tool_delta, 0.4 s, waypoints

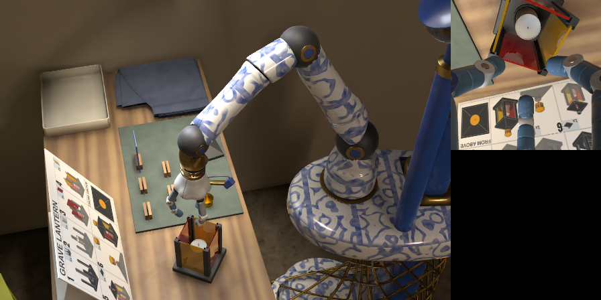R -94 1354 1066, -5 100 -4, -50 -6 -87, 46, tips 0 -31 147, 27 16 146, -27 16 147. Base. Camera 2384, -1 73 69, 100 1 0

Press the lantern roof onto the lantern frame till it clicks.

R430367502492496526500t500500500i500500500m500500500 B500500500
